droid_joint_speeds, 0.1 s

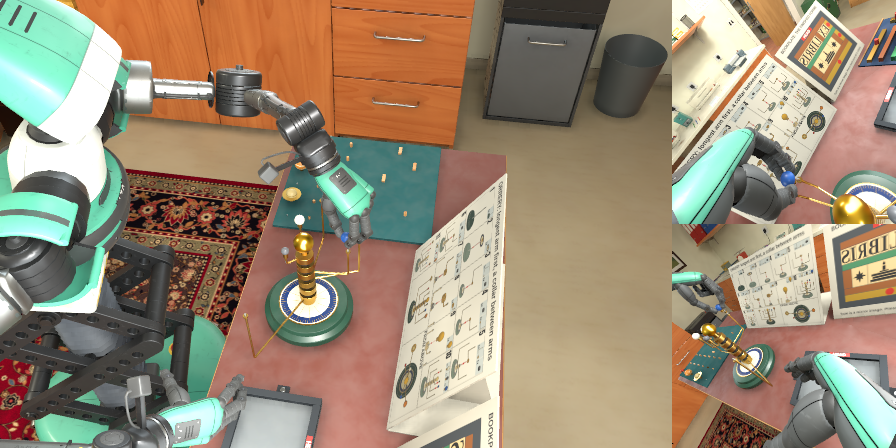R joints 107 134 -106 128 -45 59 -172, 296 -336 924, -8 88 -48, 96 -5 -27, 96, tips 15 -12 123, 21 106 124, 4 106 125, -13 107 122, -28 104 102. L joints 87 11 -61 89 57 -82 24, 545 -104 984, 1 1 -100, -72 70 0, 10, tips 15 -34 124, 24 -59 126, 6 -59 125, -10 -42 56, -22 -42 51. Torso joints 189. Base. Camera 493 -870 1869, 3 67 -74, 100 -7 -2

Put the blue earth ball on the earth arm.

[0.00, 0.01, 0.01, 0.02, -0.01, -0.01, 0.01, 0.00, 0.000, 0.000, 0.000, 0.000, 0.000, 0.000, 0.000, 0.000, 0.000, 0.000, 0.000, 0.000, 0.000, 0.000, 0.000, -0.04, 0.00, -0.02, -0.04, -0.03, 0.06, -0.03, 1.00, 0.000, 0.000, 0.000, 0.000, 0.000, 0.000, 0.000, 0.000, 0.000, 0.000, 0.000, 0.000, 0.000, 0.000, 0.000, 0.000, 0.000, 0.000, 0.00]
